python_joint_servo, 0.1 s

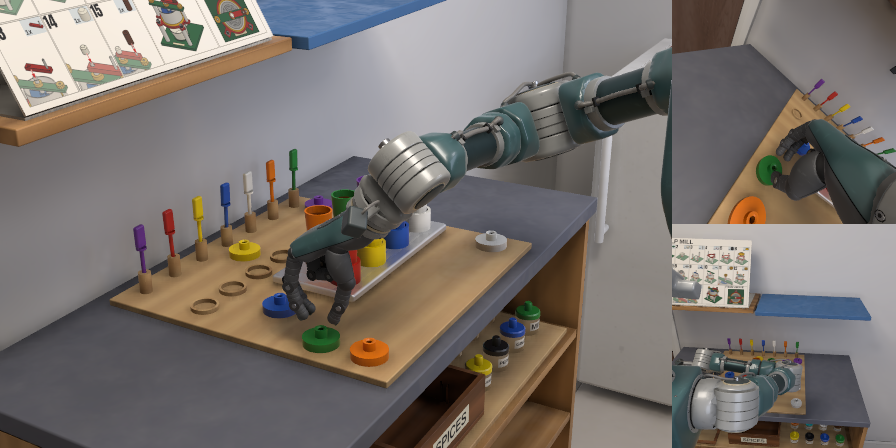R joints 63 23 -83 110 27 -88 80, 512 57 57, 4 0 -100, 100 6 4, 23, tips 15 28 124, 23 66 125, 6 65 125, -10 41 63, -22 39 58. Torso joints 691. Base. Camera -54 961 613, 47 -79 -38, -86 -50 -2
arm.servo_j([1.107, 0.402, -1.443, 1.918, 0.471, -1.535, 1.393])
arm.gripper.move(0.023)
arm.move_thumb(0.015, 0.028, 0.124)
arm.move_index(0.023, 0.066, 0.125)
arm.move_middle(0.006, 0.065, 0.125)
arm.move_ring(-0.010, 0.041, 0.063)
arm.move_little(-0.022, 0.039, 0.058)
torso.move(0.691)
base.move(0.000, 0.000, 0.000)

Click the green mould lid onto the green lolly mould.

arm.servo_j([1.118, 0.402, -1.461, 1.916, 0.477, -1.526, 1.407])
arm.move_ring(-0.010, 0.041, 0.064)
arm.move_little(-0.021, 0.039, 0.060)
